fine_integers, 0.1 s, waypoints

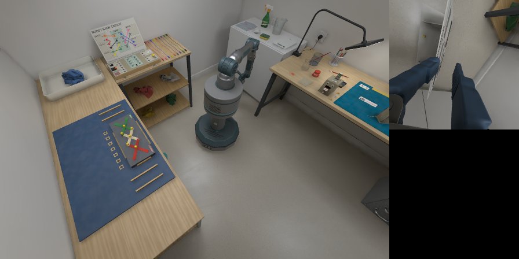R 541 28 392, 6 50 -86, 12 86 50, 32. Base. Camera -1095 -322 1778, 48 28 -83, 47 -88 -2
54132,2839,39230,2010,29980,8088,3208,0,0,0

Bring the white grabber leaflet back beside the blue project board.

54770,2699,31143,2032,29922,8007,3208,13,3,0
